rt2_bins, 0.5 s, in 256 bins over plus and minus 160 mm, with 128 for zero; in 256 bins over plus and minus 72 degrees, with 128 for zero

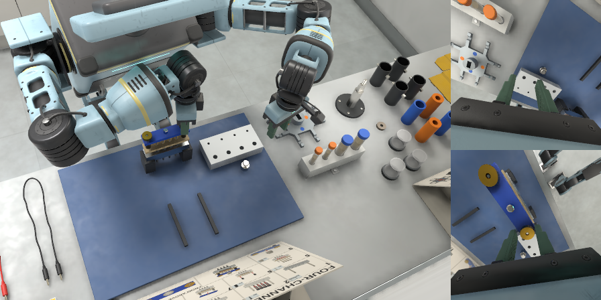R 395 26 175, 0 0 -100, -92 39 0, 35. L 524 246 180, 0 0 -100, 15 -99 0, 38. Base. Camera 943 -278 1066, -41 34 -85, 50 86 11

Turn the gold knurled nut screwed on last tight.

0 128 128 128 128 128 128 255 128 128 128 128 128 128 166 128 128 128
